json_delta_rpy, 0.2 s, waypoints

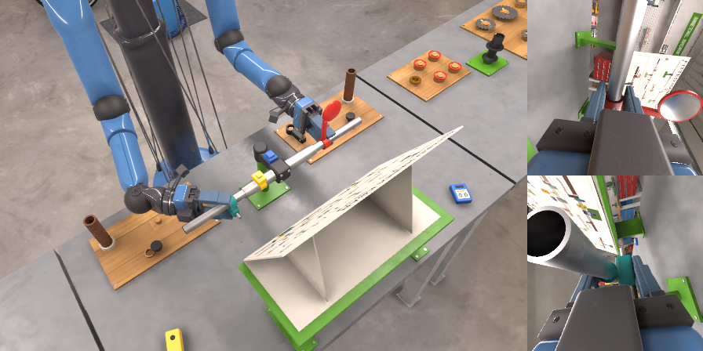R 674 -161 158, 70 72 -2, -3 0 -100, 58. L 670 169 170, 99 -3 -12, 12 0 99, 32. Base. Camera 1190 -371 973, -52 33 -79, 60 80 -6

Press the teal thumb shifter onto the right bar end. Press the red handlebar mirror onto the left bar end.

{"right": {"position": {"x": 1.0, "y": 24.6, "z": -0.7}, "rotation": {"roll": -0.1, "pitch": -2.2, "yaw": 0.0}, "grip": 0.51}, "left": {"position": {"x": -0.1, "y": -25.5, "z": 0.4}, "rotation": {"roll": -0.1, "pitch": -1.3, "yaw": 0.1}, "grip": 0.00}, "base": {"forward": -0.1, "left": -0.2, "turn_left": 0.0}}
